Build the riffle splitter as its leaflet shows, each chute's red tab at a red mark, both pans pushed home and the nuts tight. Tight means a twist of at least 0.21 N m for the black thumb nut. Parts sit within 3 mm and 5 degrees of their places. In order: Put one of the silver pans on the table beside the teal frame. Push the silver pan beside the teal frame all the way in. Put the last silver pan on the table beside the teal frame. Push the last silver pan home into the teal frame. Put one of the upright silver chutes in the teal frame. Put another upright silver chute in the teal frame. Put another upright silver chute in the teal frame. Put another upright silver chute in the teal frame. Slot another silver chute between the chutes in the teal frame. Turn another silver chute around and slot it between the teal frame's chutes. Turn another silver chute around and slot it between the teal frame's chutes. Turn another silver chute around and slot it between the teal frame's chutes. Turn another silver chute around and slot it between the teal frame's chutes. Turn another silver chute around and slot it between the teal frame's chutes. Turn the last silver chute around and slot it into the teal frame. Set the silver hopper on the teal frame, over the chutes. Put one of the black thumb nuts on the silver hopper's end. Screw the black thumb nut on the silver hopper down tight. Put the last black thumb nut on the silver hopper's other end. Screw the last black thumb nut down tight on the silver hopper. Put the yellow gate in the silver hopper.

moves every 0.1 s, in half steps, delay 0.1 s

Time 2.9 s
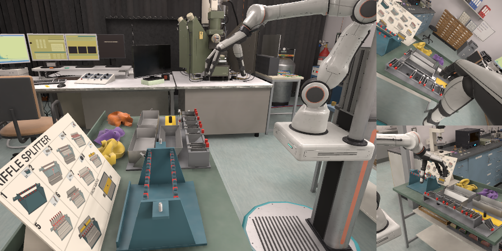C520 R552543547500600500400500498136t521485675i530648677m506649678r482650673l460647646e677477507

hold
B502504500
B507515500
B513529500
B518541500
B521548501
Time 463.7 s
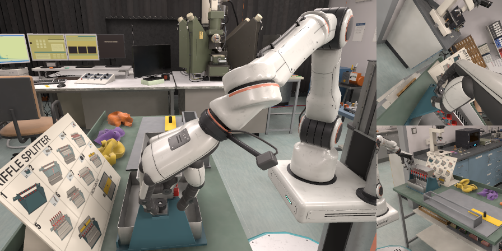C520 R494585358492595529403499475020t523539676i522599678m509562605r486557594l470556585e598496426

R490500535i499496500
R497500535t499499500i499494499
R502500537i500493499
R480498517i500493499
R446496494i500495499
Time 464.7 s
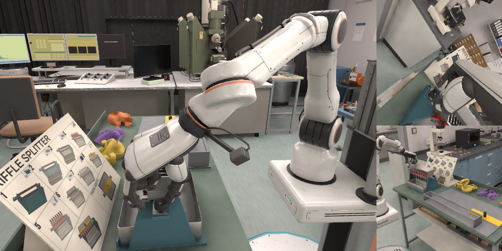C520 R486586361493595529403501475023t518534677i521595678m509562605r486557594l470556585e594498425

R499496469
R522498486t505507500
R558498508t503508499
R552496521t500503499
R514496525t499499500
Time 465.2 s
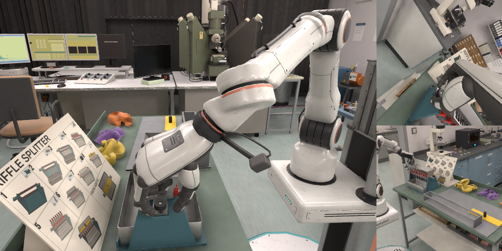C520 R493586357493595529403500475018t523539677i521596678m509562605r486557594l470556585e596497424

R489500531t498498500i500498500
R489500538i499496500
R500500536t499499500
R503500534i500493499
R480498517i500493499
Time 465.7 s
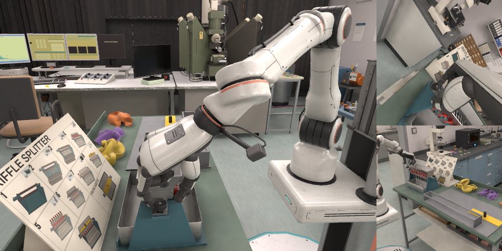C520 R492586365493595529403500475022t521537676i521600679m509562605r486557594l470556585e599495429

R445498495i500494499
R445500488i500499500
R475500495i500502500
hold
hold
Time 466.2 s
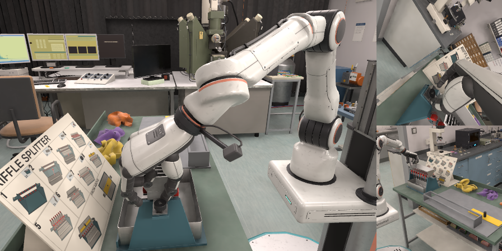C520 R483586364494595529403501476021t521535677i521595678m509562605r486557594l470556585e593498426

hold
R509498492
R517498482
R517498475
R512498471t503501500
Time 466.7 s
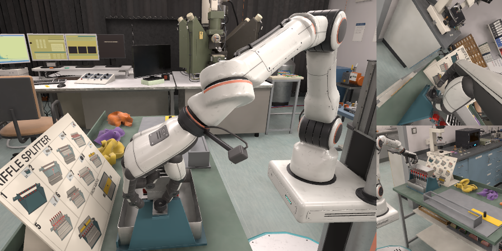C520 R485586362493595529403500475022t518536677i521595678m509562605r486557594l470556585e594497425

R505498468
R505496471t505505500
R531498489t505507499
R558498512
R541496526t500501500
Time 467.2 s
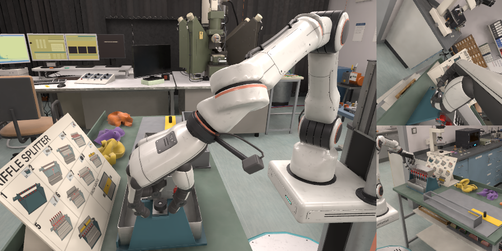C520 R490586356493595529403501475019t523538676i521595678m509562605r486557594l470556585e594498423

R506496527t498499500
R489500531t498498500
R492500536
R501500538i499494499
R497498533i500493499
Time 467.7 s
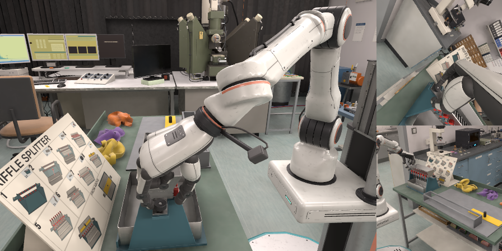C520 R492586363493595529403500475023t522537676i521601679m509562605r486557594l470556585e599495428

R469498511i500493499
R441498490
R464500481i500501500
R500498478
R514496474
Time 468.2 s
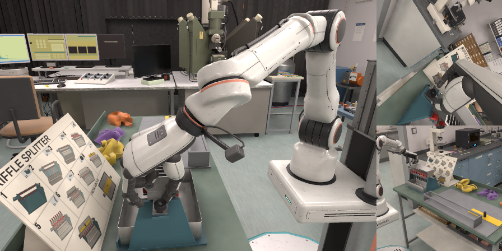C520 R484586363494595529403501476021t520536676i521595678m509562605r486557594l470556585e594497426

R512496471t503502500
R504496469
R503496472t504506500
R532498491
R560498511t503507499
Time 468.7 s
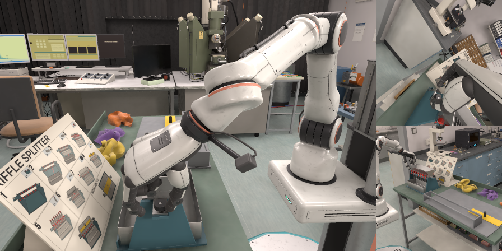C520 R487586356493595529403501475022t522535677i522596678m509562605r486557594l470556585e593499422

R542496525t500502499
R506498527t499499500
R487500532t498498500
R491500537
R501500538i499495499
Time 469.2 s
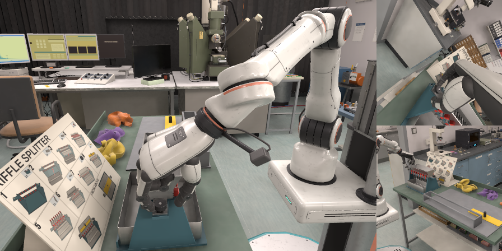C520 R492585361492595529403500475022t522538676i522600679m509562605r486557594l470556585e598496427

R500498533t500499500i500494499
R472498511i500493499
R441498490i500497500
R461500480i500501500
R499500477
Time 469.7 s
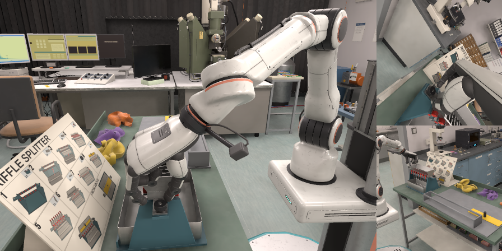C520 R484586364494595529403501476020t521537676i521594678m509562605r486557594l470556585e595497427

R515496476
R514496470t503502500
R505496468t505503500
R505496471t506506500
R532496491t505508499
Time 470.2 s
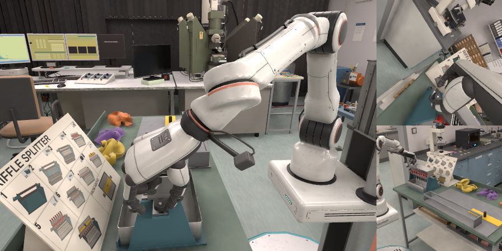C520 R486586357493595529403501475025t521532677i522595678m509562605r486557594l470556585e593499423

R559498514t503506499
R542496525t500501500
R506498527t498498500
R489500531
R491500537i499496500
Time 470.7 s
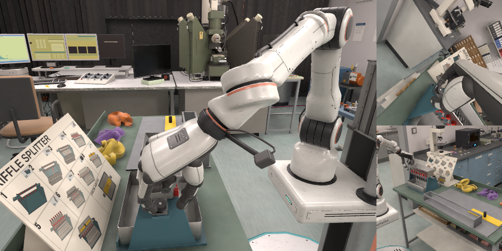C520 R493585359492595529403500475022t522538676i522599678m509562605r486557594l470556585e598496426

R499500539
R500500536i499493499
R472498511i500494499
R443498489i500497499
R460500478i500501500
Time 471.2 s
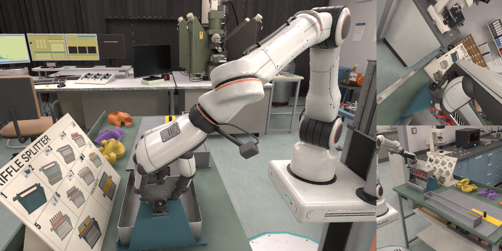C520 R488585365493595529403500475020t522537676i521594678m509561605r486557594l470556585e598495429

R498498478
R515494476
R514496470
R505498468t504503500
R500498474t505505500
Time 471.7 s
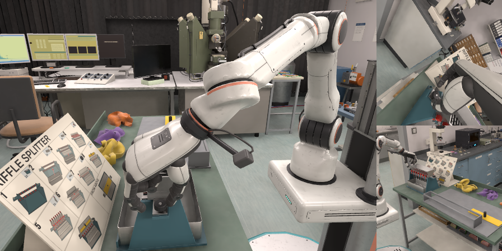C520 R486586359493595529403501476026t518532677i521596678m509562605r486557594l470556585e594498424

R509496503t505508499
R523496535t502507499
R519496533
R509498513t499501500
Rt498498500
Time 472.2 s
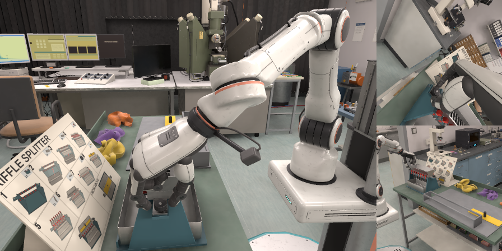C520 R489585361493595529403500475018t523539676i521596678m509562605r486557594l470556585e596497426

hold
hold
R504500502
R504502502t500502500i500498500
R504500502t500504500i500495500
hold
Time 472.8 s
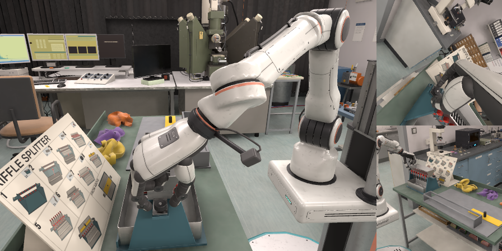C520 R489586361493595529403500476019t522538676i521595678m509562605r486557594l470556585e596497426

Rt499503500i500495500
Rt500503500i500499500
hold
Rt500503500
Rt500503501
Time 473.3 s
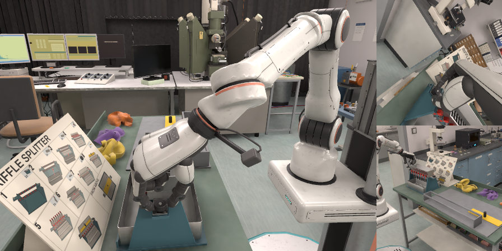C520 R489586361493595529403500476012t522543676i522592678m509562605r486557594l470556585e596497426

hold
Rt500504500
Rt500505498i500494498
Rt501515495i502484495m500500496r500501497l500500497
Rt502523492i504476492m500499495r500500496
Rt502524492i504475492m500500495r500500496l501500496
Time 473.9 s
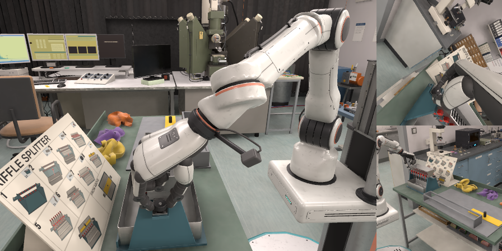C520 R489586361493595529403501476007t521547676i522590678m509562603r486557592l470556583e596497426

R501496502500502500500i504475492m500500495r500500496l501501496
R501496502500510500500t503525492m500500496r500500496
R501496502500518500500t503526491i504475491m500500496r499501496l501501497
R501496502500522500500i504474491m500500496r499501496l500501497
R501498502500524500500t504527490m500500496r500501496l500501497
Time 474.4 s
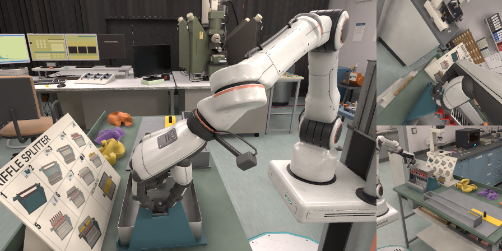C520 R489586361496595530401500485007t521548676i522589677m509562596r486558585l470557577e595497424

R500496500500524500500m500500496r500501496l500501497
R500496500500524500500m500501496l500501497
R500496500500524500500r499502498
R500496500500524500500t506527490m500502498l500501498
R498496501502524499500
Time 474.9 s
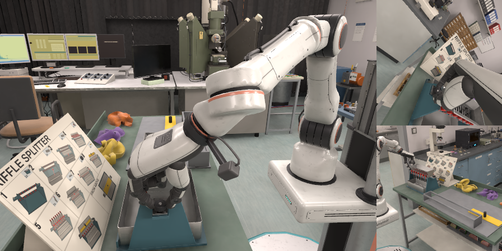C520 R489586361502596529400500507007t519548676i522589677m510563590r486559580l469559573e591501419

R498496501502524499500t507527490r500502499
R498496501500524500500
R499496503500524500500
R499496503502524499500
R499498503502524499500t509528490
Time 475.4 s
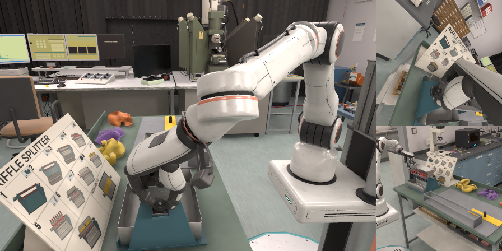C520 R489586361509596528404500529008t518547676i522588677m510564589r486561579l469560572e587505414

R499498503500524500500
R500498504501524497500
R502498503501520497500
R501498502500500500500t512530489i504477492
R504498502
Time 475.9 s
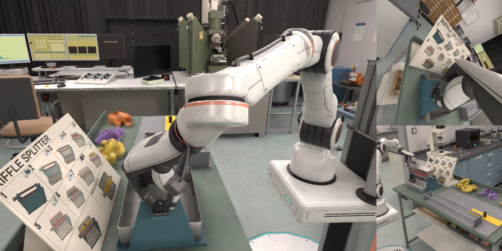C520 R489586361512596527411499545008t516546676i522587677m510564589r486561579l469560572e583510409

hold
hold
hold
R501498502500500500500t512531489
hold
hold
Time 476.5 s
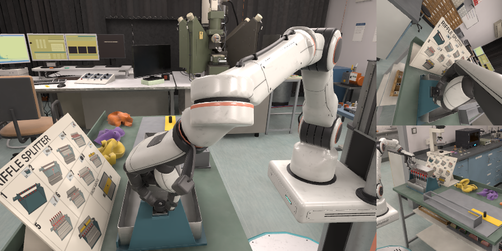C520 R489586361510596528409497542008t518546676i523587677m510564589r486561579l469560572e584509410

hold
Rt513531489i502478492
Rt507516496i501489497
Rt500501500i501500500
Rt500499500i501501500
Rt501499500i500502500
Rt501499500i499502500
Rt501498500i500502500
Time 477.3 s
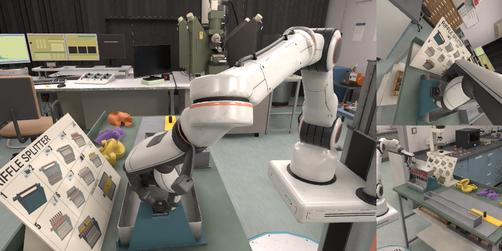C520 R489586361511596527409498542012t517544677i523589677m510564589r486561579l469560572e584509410

Rt502493499i499505500m500498506r500497504l501498505
Rt503494499m500497510r500496505l500498504
Rt503497500i499502501m499498511r500498508l500497508
Rm499498506r500499505l500499505
R504498502500496500500m500500503l501500504
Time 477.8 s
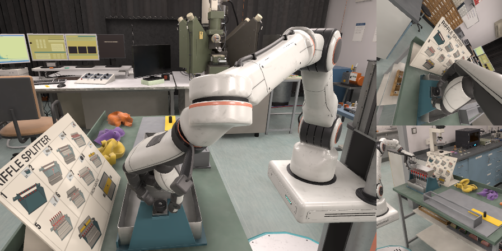C520 R489586361511596527409498542019t521537676i522595678m509561600r486558587l469556579e584509410

R503498501499492498500t500501500i499500500m500500503r500500503l501500502
R502496499499484498500r500500503l501500502
R503496501498476501500m500501503r500500503l500500502
R506496501499470503500r500500503l500500502
R506496501499464503500m500501502
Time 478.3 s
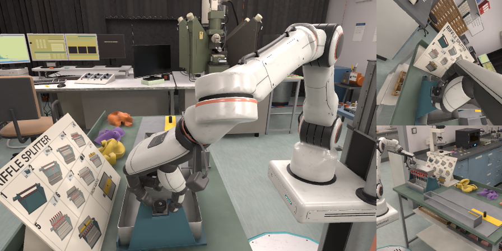C520 R489586361507596529404499528018t521538677i521595678m509561604r486557592l469556583e586506412

R504498500499464503500l501499501
R504498502499464503500r500500501
R504496502499464503500
R504496502499462503500
R506496501499464503500
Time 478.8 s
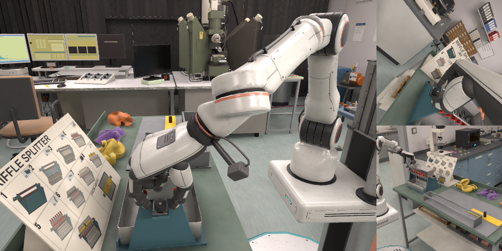C520 R489586360495595530400497494019t521538677i521595678m509561605r486557594l470555584e593499420

R506498501498468501500
R504496502498474501500
R502498503498482501500
R502498503498492501500
hold
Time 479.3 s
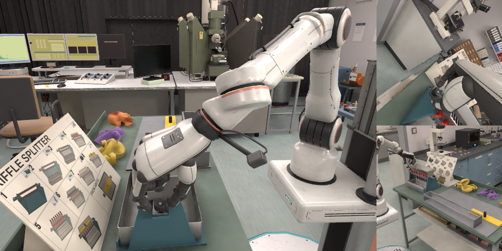C520 R489586360487595528405496470019t521538677i521595678m509561605r486557594l470555584e598496427

hold
hold
R502496503
Rt500503500i500496500
R504496502t500505500i500494500
Ri500493500
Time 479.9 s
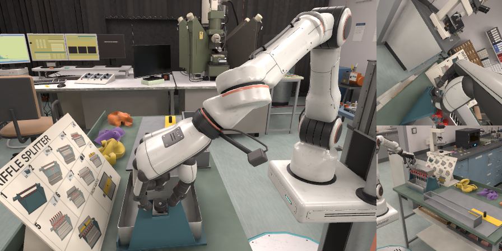C520 R489586360487595528405496470016t521540677i521593679m509561605r486557594l470555584e598495428

Rt500504500i501493500
R501498502t500504500i500498499
Rt500504500
Rt500504499i501491498
Rt501514496i503480495m500500496r500500496l500501497
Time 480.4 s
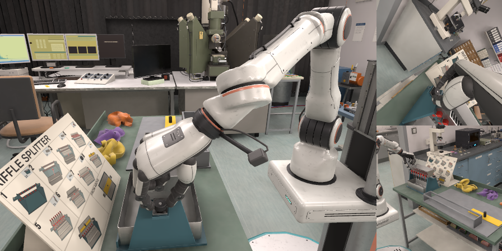C520 R489585360487595528405496470009t521545677i522589678m509562606r486557594l470555584e598495428

Rt502524491i505471490m500499495l501500496
Rt503527490i506469488m500500495r500500496l501501496
Ri505470489m500500495r500500496l501501496
R501498502500508500500m500500495r500500496
R501498502500518500500m500500496r500501496l500501497
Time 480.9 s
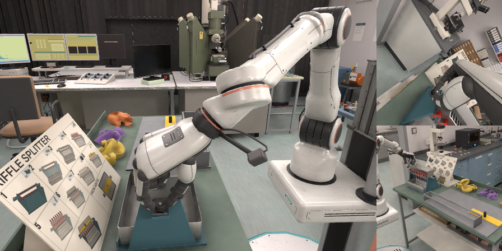C520 R489585360487595528404496471007t522546676i522586678m509562598r486557587l470557579e598495428

R501498502500524500500m500500496r500501496l500501497
R501498502500526500500m500500496r499501496l500501497
R501498502500524500500i505471489m500500496r499501496l500501497
R502498503502524499500t506528491m500501496l500501497
R502498503502524499500r500502498
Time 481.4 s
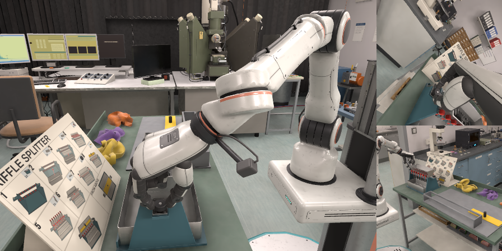C520 R489586360493595530400495492007t519545676i522586678m510562592r486558581l469559574e595498423

R502498503502524499500m500502498
R502496503499524498500
R502498503499524498500t507528490i505472489r499502499
R503498505502520499500
R503498505502514499500
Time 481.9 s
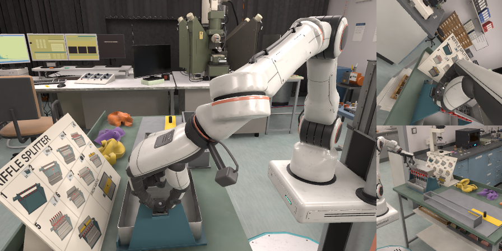C520 R489586360500595530401496513008t518545676i522585678m510564589r486561580l469559572e591502417

R505498504502510499500t509528490
R505498504502508499500
R504498502502508499500
R504498502499510498500
R505498504499510498500
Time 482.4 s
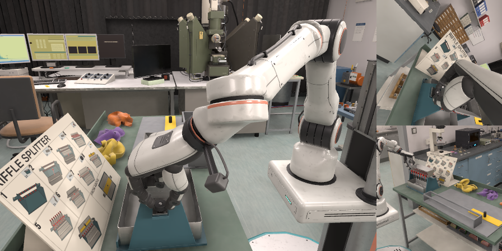C520 R488586360502595531402495520008t518545676i523585678m510564589r485561579l469559572e589504415

R505498504500510500500
R504498502502510499500t510528490
R504498502501510497500
R505498504499510498500
R505498504500510500500
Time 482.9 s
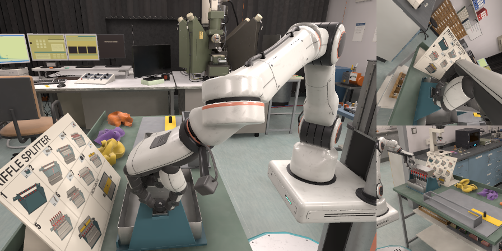C520 R488586360504595530404496528009t518545676i523585678m510564589r485561579l469559572e587505413

R505498504500510500500t511529490i504473490
R504498502501510497500
R504498502501510497500
R504498502499510498500
R505498504500510500500
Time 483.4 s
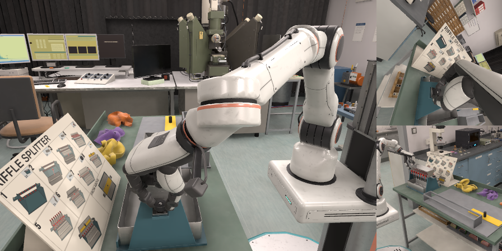C520 R488585360507595530406496535009t518545676i523585678m510564589r485561579l469559572e586507411

R505498504500510500500t512529490
R504498502499510498500
R504498502501510497500
R502498503500498500500
Rt513529490i503474490
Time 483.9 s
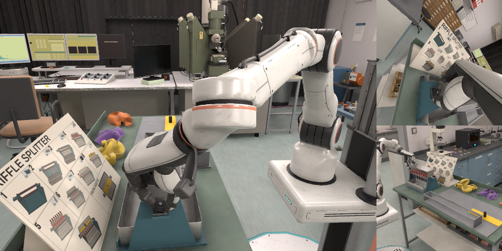C520 R488586360508595530409496540009t518544676i523585678m510564589r485561579l469559572e584509409

hold
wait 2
Rt510521494i503482494
Rt503506499i501495499
Rt500499500i500501500
R504498502t500499500i499501500
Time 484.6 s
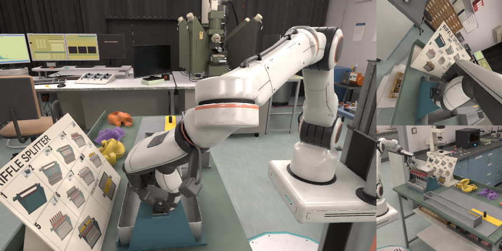C520 R488585360507595529407495538010t519543677i523586678m510564589r485561579l469559572e585508410

Rt501499500i499502500
Rt501498500
Rt501494499i499506499m500500503r500499502l500499502
Rt501495500i499508499m500498507r500498506l500498505
Rt502498500m500495508r501495507
Ri500502500m499500507r500498508l501498507
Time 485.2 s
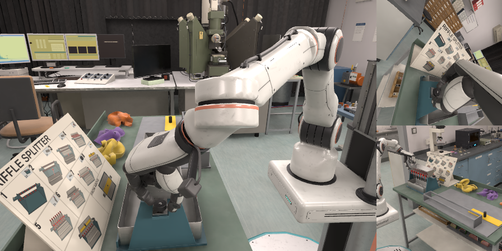C520 R488586360508595529408496538019t520538676i521593678m510563593r486560582l469558575e585508410

R501494502m499501506r500499506l501500505
R500478500m499501506r500501505l500501504
R501462497m500499505r500500503l501500502
R501456497501500502500m500500503r500500502l501499502
R502464499m500501502
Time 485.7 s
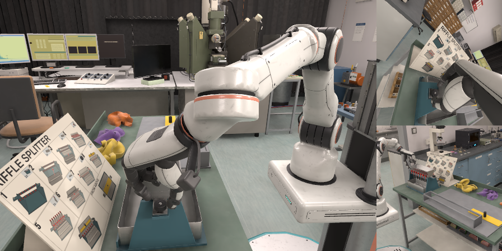C520 R488581360507595529408495538020t521538676i521596678m509561603r486557592l469557582e585508410

R503480501r500500501l500499501
Rl500499501
R501498502
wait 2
Rt500493502i499508502
Rt500476503i499523503
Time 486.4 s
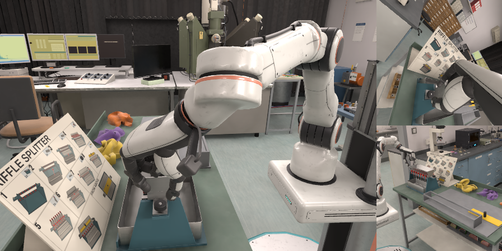C520 R488577359507595530408495538020t521538676i522596678m509562605r486557594l469555584e585508409

Rt500460501i499541500
Rt501459497i501540496
Rt500472496i501525496
Ri501510497
hold
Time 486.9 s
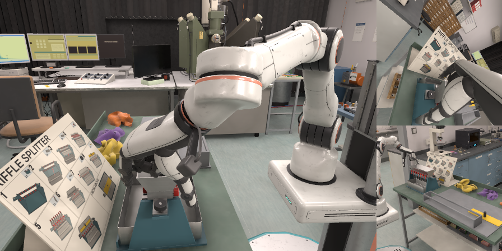C520 R488577359507595530408495538094t521489676i521646677m509562605r486557594l469555584e585508409

hold
R502480506500502500500t501506501i500499500
R503464515500504500500t501511501i500495500
R501462545498506501500t500515501i500493500
R498468578498510501500t500512500i500495498
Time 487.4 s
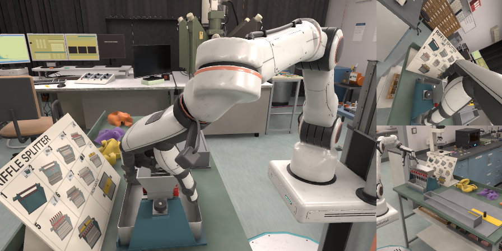C520 R488573360507595530408495540086t522492677i522636680m509562605r486557594l469555584e585508410

R499474601496512500500t500512500
R499480608496512500500t500512500i500495499
R497484614498514501500t500512500i500490500
R498490611498514501500t500511500i500487500
R498494611498514501500t500509498i500488500
